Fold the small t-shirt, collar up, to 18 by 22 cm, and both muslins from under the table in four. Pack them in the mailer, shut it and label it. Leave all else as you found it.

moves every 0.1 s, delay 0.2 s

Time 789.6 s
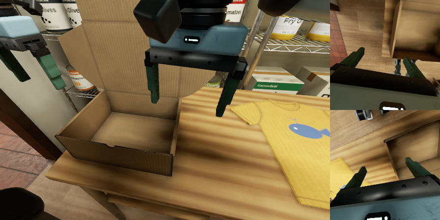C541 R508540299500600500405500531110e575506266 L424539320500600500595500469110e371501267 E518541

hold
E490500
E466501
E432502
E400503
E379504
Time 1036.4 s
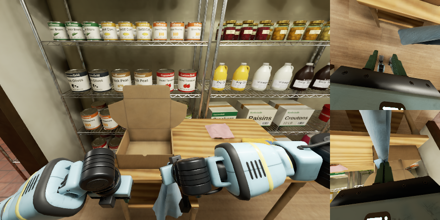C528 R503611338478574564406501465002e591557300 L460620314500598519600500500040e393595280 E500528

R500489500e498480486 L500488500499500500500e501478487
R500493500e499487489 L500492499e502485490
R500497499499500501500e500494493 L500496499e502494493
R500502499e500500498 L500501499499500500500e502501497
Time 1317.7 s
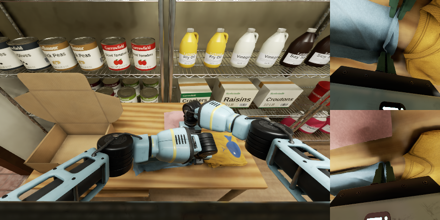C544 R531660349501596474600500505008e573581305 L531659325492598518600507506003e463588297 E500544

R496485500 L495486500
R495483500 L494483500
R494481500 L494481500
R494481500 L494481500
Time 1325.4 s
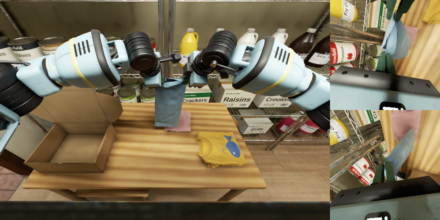C544 R519573370474576559501562421008e600551303 L494573370523576560501562421003e412542308 E500544

B504477500
B504473500
B504470500
B505468500
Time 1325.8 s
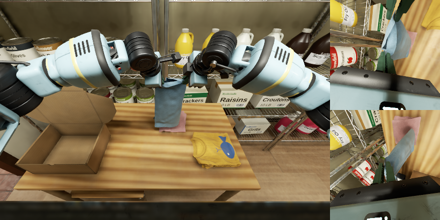C544 R519573370474576559501562421008e600551303 L494573370523576560501562421003e412542308 E500544

B505465500
B505464499
B506463499
B506462500
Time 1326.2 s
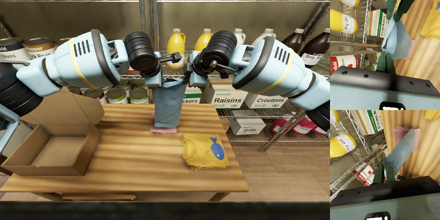C544 R519573370474576559501562421008e600551303 L494573370523577560501562421003e412542308 E500544

B506462500
B505463500
B505464500
B505466500
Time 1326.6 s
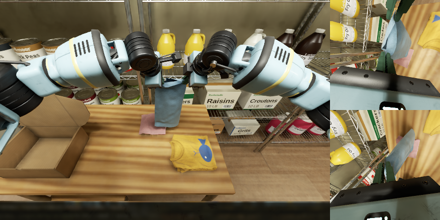C544 R519573370474576559501562421008e599551303 L494573370522577560501562421003e411542308 E500544

B505468500
B505471500
B504475500
B503479500
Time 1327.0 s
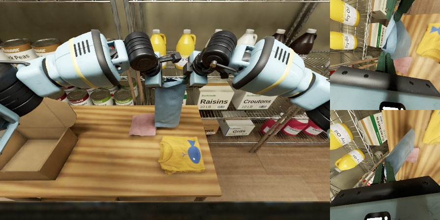C544 R519573370474576559501562421008e599551303 L494573370522577560501562421003e411542308 E500544

B502483500
B502487500
B501492500
hold
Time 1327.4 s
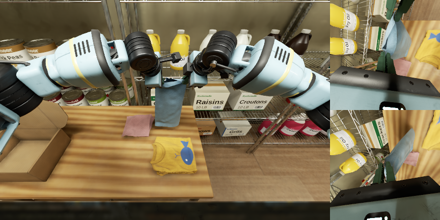C544 R519573370474576559501562421008e599551303 L494573370522577560501562421003e411542308 E500544

hold
hold
hold
hold
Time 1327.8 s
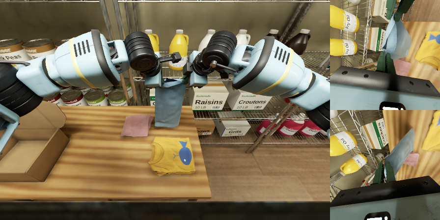C544 R519573370474576559501562421008e600551303 L494573370523576560501562421003e412542308 E500544

hold
hold
hold
hold
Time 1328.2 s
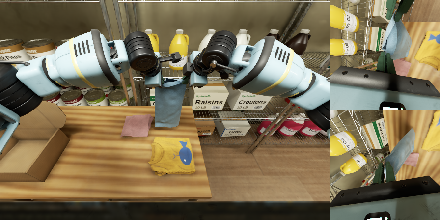C544 R519573370474576559501562421008e599551303 L494573370522577560501562421003e411542308 E500544

hold
hold
hold
hold
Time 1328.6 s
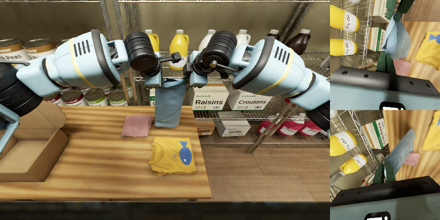C544 R519573370474576559501562421008e600551303 L494573370522577560501562421003e411542308 E500544

hold
hold
hold
hold
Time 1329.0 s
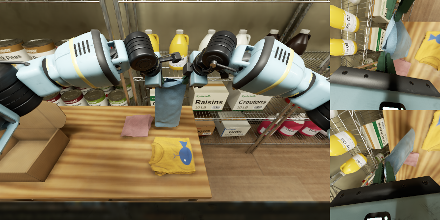C544 R519573370474576559501562421008e600551303 L494573370522577560501562421003e411542308 E500544

R501500504501500500500 L501500504501500500500
R502500510503500500500 L502500510503500500500
R503500516504500500500 L503500516504500500500
R504500520505500500500 L504500519505500500500
R504499521506500500500 L505499521506500500500
R504499522506501500500 L505500521507500500500
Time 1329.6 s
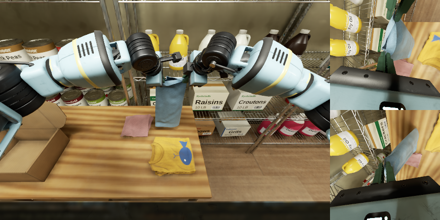C544 R520573375474573563501565424008e599552304 L495573375522574563501565424003e414543309 E500544

R504499521506500500500 L504500521507500500500
R504500521506500500500 L503500521506500500500
R504501521506500501495 L504500521506500500500
R503501521506500501500 L504501521506500500500
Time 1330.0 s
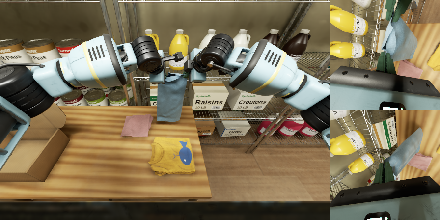C544 R521573384474568569501571430005e598553304 L497573384522568570501572430003e418544310 E500544

R503500521506500500500 L504501520506500500500
R503500521506501500500e495500502 L503500521506500500500
R504501522506501500500 L502501522505500500500
R503501523505500500500 L503502523505500500500
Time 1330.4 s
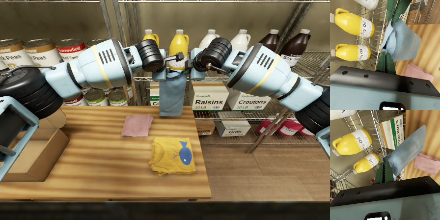C544 R523573393473562574501577436003e596555305 L498573393522562575501577437003e422546311 E500544

R503502525504500500500 L503503524504500500500
R503503526504500500500 L504503526504500500500
R503504526504500500500 L503502526504500500500e519501502
R503504525504500500500 L503503525504500500500e519501501
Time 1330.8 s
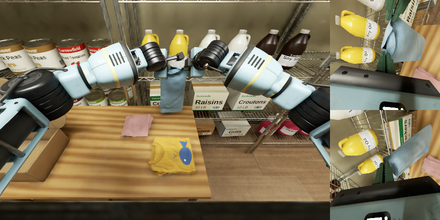C544 R524574403474556578500581442003e591556307 L499575403522557579501581441003e429548311 E500544

R502504523504500500500 L502503523504500500500
R502505520504500500500 L502505520504500500500
R502507515504500500500 L502506515504500500500
R501507510503500500500 L502507510504500500500
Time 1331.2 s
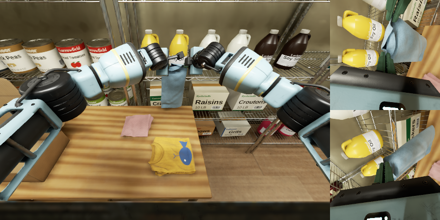C544 R525576414474552581501584446003e585557308 L501576413522553582500584446003e437549312 E500544

R501509504 L501510504
R500513498 L500514498500500500500
R500518492499500500500e507506497 L500517492498500500500
R500519488498500500500 L500519488
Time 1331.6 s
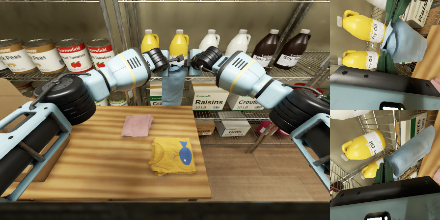C544 R525580417474549583501586449003e584560308 L501580417522549584500586449003e440552311 E500544

R501517486497500500500 L499518486497500500500
R500516486496500500500 L499516486496500500500
R500509492497500500500 L500508491497500500500
hold
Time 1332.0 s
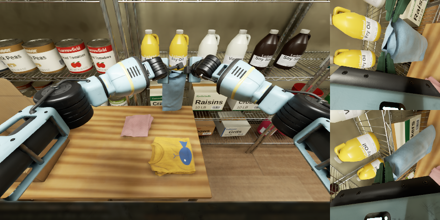C544 R525588412474552581501584446003e588563307 L501587412522552582500584446003e435556311 E500544

hold
hold
R500500498 L500501499
R500504492498500500500 L500505492498500500500
